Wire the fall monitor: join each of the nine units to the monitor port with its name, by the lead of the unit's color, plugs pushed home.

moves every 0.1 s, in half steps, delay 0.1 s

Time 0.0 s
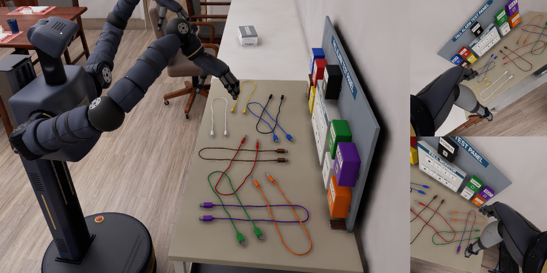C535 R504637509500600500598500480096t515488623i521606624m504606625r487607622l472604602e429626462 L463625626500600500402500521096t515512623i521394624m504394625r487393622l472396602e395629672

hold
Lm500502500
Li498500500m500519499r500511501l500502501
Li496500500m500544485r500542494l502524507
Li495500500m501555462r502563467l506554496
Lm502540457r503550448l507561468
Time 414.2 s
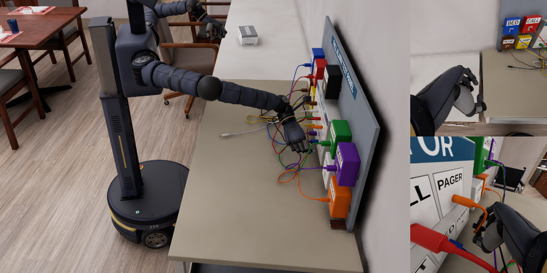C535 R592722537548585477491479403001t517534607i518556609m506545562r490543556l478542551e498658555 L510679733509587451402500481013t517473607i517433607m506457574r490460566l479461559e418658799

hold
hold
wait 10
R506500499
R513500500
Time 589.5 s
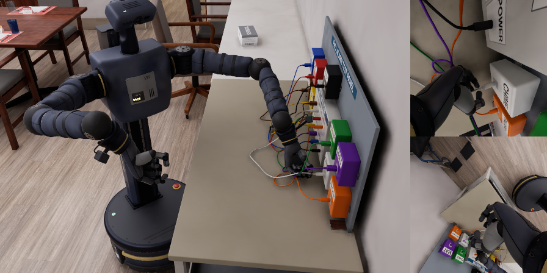C535 R470659442597523508477597496014t517527606i517567608m506544575r490540566l479539559e370645489 L586721502539527412496405469000t517464607i518442608m506457574r490460566l479461560e551666611

Lt500499500i501505500
Lt500498500i501505500
Lt500497500i501505499
Lt500496500i501505499
Lt500495499i500501499
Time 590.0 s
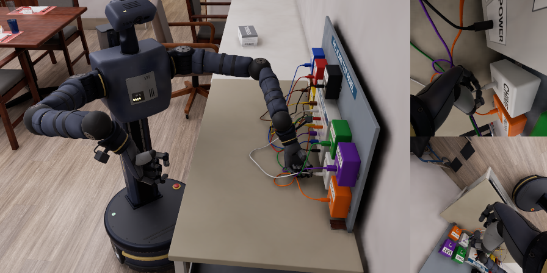C535 R470658442597523508477597496014t517527606i517567608m506544575r490540566l479539559e370645489 L586721503539527412496405469000t518462607i519447609m506457574r490460566l479461560e551666611

Lt500495499
Lt501493495i501508495m500500499r500500499l500500499
Lt503482487i504519486m500500497r500500497l500500497
Lt505473477i507527476l501500497
Lt506472474i508528473m500500497r500500497
L506498499t506471474m500500497r500500497l501499498
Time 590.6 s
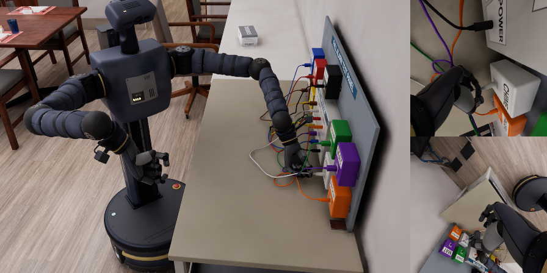C535 R470659441597523508477597496014t517527606i517567608m506544575r490540566l479539559e370645489 L586721503539527412496405469000t518459606i519447608m506456572r490460564l479461557e551666611

L511500498t506470472i508529471m500500497r500500497l501500498
L514500498i508530470m500500497r500500497l500500498
L518500499t506471472m500500497r500500497l500500498
L521502498m500500497l500500498
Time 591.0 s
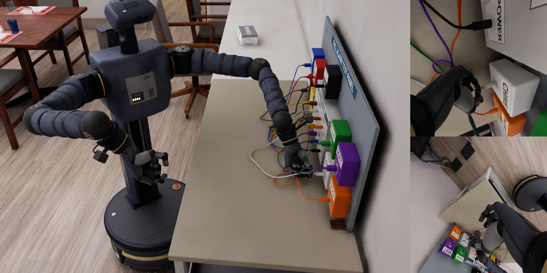C535 R470658442597523508478597496014t517527606i517567608m506544575r490540566l479539559e370645489 L586721502539527412496405469000t518457605i519445608m507456568r490460560l479460555e551667610

L524502498m500500497r500499498l500499498
L527502498m500500497r500499498l500499498
L530502497t506473474i508533472m500499498
L534504498t506474475r499499499l500499499
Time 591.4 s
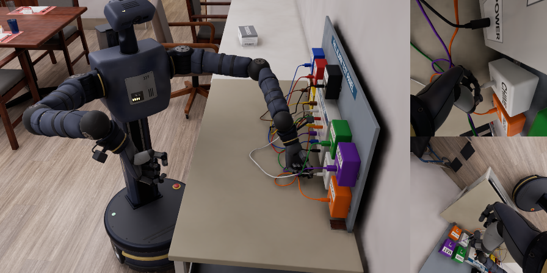C535 R469658442597523508478597496014t517527606i517567608m506544575r490540566l479539559e370645489 L587721501538527412496405469000t517455604i519443606m507456564r490459558l478459552e551667609

L537504498m500499499l500499499
L537504498r500499499
Lt506475476i508534474r500498499
hold
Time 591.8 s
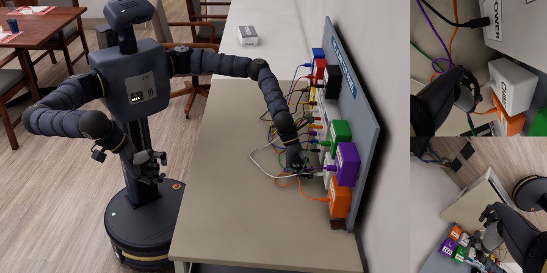C535 R469658442597522508478597496014t517527606i517567608m506544575r490540566l479539559e370645489 L587721501538528412496405469000t517454603i519442606m507455563r490458556l478458551e550667609

hold
L518502499e500494500
L503500500500500500500t506475477i508533477e501488506
L498500499t504483485i506527483m500501503r500501502l500501501
Lt502500497i502509496m500501506r500501504l501501502
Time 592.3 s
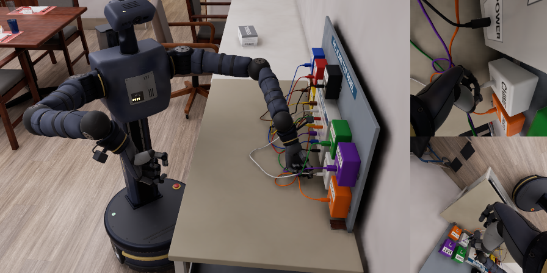C535 R470658441597523508478597496014t517527606i517567608m506544575r490540566l479539559e370645489 L587721501539527412496405469000t517454604i519442606m507455563r490457556l478458551e551666609

R496500499 L500498497t500514502i499495501m500502508r500503507l501502507
L501498496498502499500t500515502i499490501m500500506r500502508l501502507
L501498496t500515503i498489502m500500506
Lt500506501i499492501
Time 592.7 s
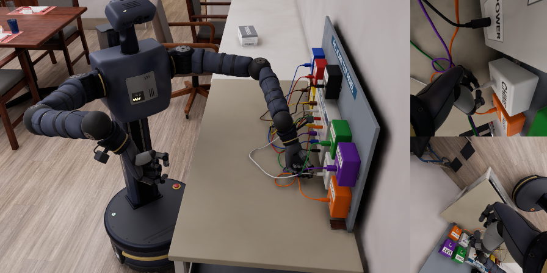C535 R470658441597523508477597496014t517527606i517567608m506544575r490540566l479539559e370645488 L587721501539527412496405469003t518466606i518440607m507457571r490460563l479461557e551666609

Lt500501500i500499500r500500502l500500501
L499500502t500498500m499500501
L496492509i500503500
L492482517t500499500
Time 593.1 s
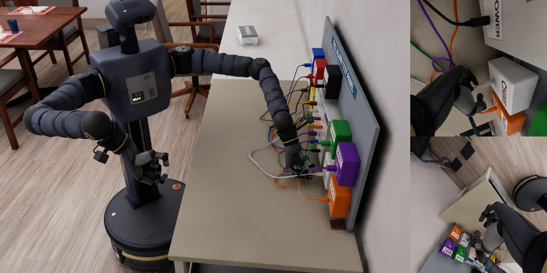C535 R470658441597523508477597496014t517527606i517567608m506544575r490540566l479539559e370645489 L586721501538527412496405469011t518472607i518434608m506457574r490460566l479461560e551666609

R502498501 L488474526
L483468532t499503500i499497500
L477458538r500500499
L469450542i500498500
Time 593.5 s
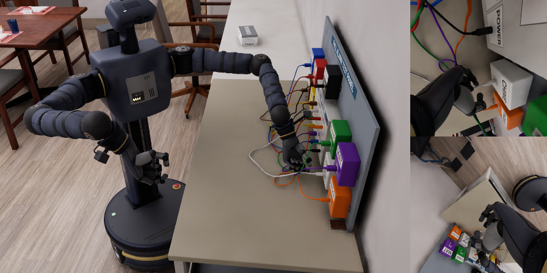C535 R470658441597523508477597496014t517527606i517567608m506544575r490540566l479539559e370644489 L584716506538527412496405469010t518471607i517435608m506457574r490460567l479461560e552663615

L453440547t500501500
L439432549
L425428547
L418430543
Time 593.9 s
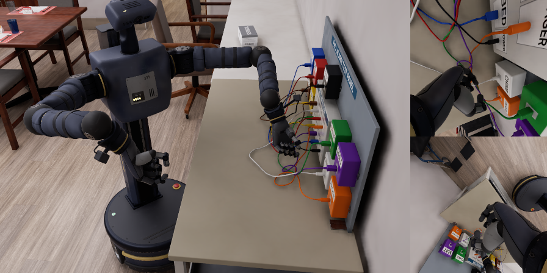C535 R470658441597523508477597496014t517527606i517567608m506544575r490540566l479539559e370644489 L574703516538527412496405469014t517474607i517433608m506457574r490460566l479461560e553659627

R500500500 L412436541
L407442538e496472515
L405446537
L406450535
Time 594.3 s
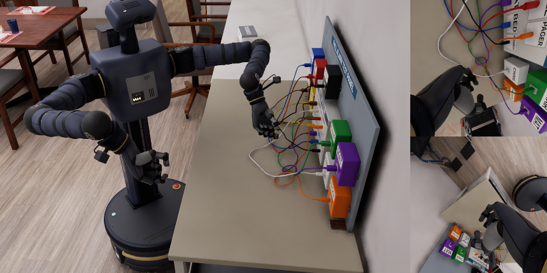C535 R470658441597523508477597496014t517527606i517567608m506544575r490540566l479539559e370645489 L555689525538527412495405469014t517474607i517433608m506457574r490460566l479461560e553654634

L416456532
L428462526
L440470520
L454478515502500501500
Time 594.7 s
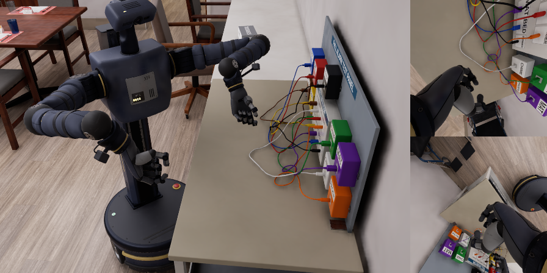C535 R470658442597523508477597496014t517527606i517567608m506544575r490540566l479539559e370645489 L537679532538527412495405469014t517474607i517433608m506457574r490460566l479461560e552649633

L476486509
hold
hold
hold
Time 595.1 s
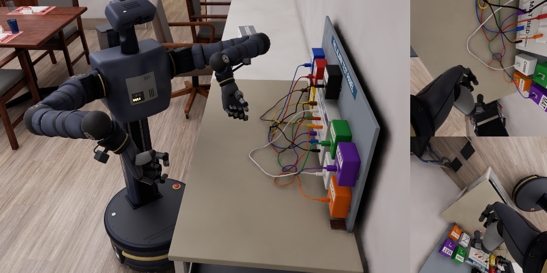C535 R470658441597523508477597496014t517527606i517567608m506544575r490540566l479539559e370645489 L531676535538527412496405469014t517474607i517433608m506457574r490460566l479461560e552647631

hold
hold
hold
hold
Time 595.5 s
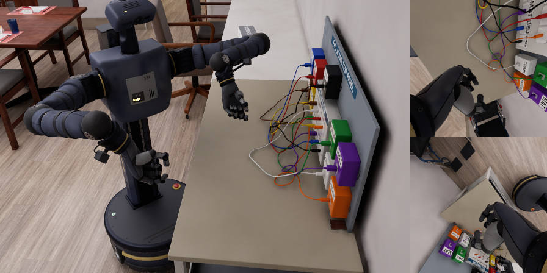C535 R470658441597523508477597496014t517527606i517567608m506544575r490540566l479539559e370645489 L531676535538527412496405469014t517474607i517433608m506457574r490460566l479461560e552647631

hold
hold
hold
hold
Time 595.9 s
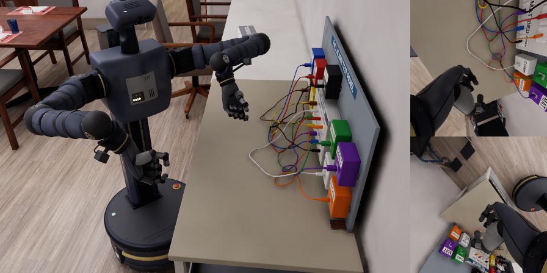C535 R470658441597523508477597496014t517527606i517567608m506544575r490540566l479539559e370645489 L531676535538527412496405469014t517474607i517433608m506457574r490460566l479461560e552647631

done
